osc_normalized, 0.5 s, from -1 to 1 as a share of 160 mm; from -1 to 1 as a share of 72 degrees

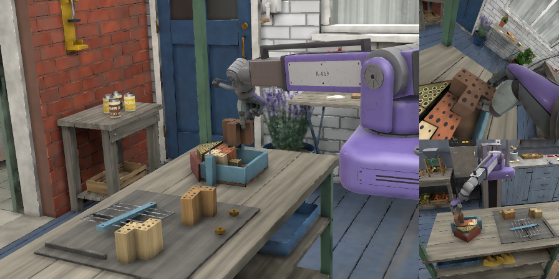R 600 -439 159, 10 -2 -99, -4 -100 1, 27, tips 15 27 122, 24 69 123, 7 69 123, -8 29 64, -17 31 56. Base. Camera -125 1373 674, 41 -87 -28, -91 -42 -5

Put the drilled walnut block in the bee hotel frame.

[0.000, -0.003, -0.072, 0.000, 0.000, 0.000, 0.73, 0.000, 0.000, 0.000, 0.000, 0.000, 0.000, 0.000, 0.000, 0.000, 0.000, 0.000, 0.000, 0.000, 0.000, 0.000, 0.000, 0.000, 0.000]
